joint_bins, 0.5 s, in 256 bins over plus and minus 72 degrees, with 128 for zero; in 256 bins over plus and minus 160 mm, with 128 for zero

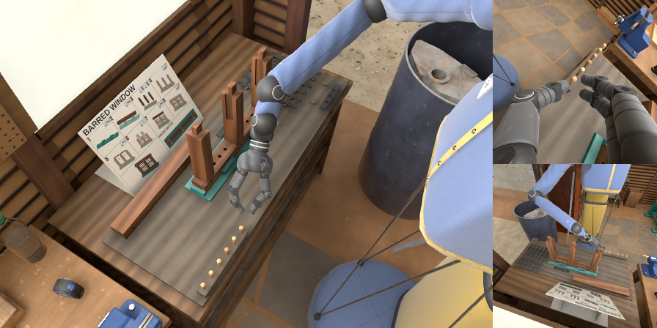R joints 49 38 -86 102 -39 2 100, 579 72 135, -11 75 -65, 83 43 35, 19, tips 0 -21 176, 15 20 178, -15 20 178. Torso joints 932. Base. Camera 345 604 1239, 22 -51 -83, -91 -41 0

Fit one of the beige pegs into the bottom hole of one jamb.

126 127 128 127 129 128 128 32 128 128 128 128 128 128 128 128 128 128 128 128 128
